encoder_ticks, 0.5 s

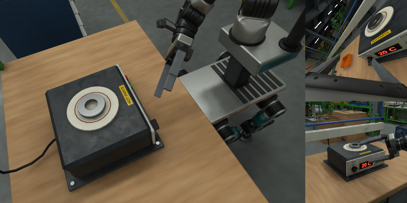R joints -48 20 -51 138 -53 -60 103, 533 177 185, 71 61 -35, 1 -50 -87, 128. Torso joints 145. Camera 707 526 707, -20 -52 -83, -90 43 -5
1498,2275,1469,3613,1447,1363,3215,128,145

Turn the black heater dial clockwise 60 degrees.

done
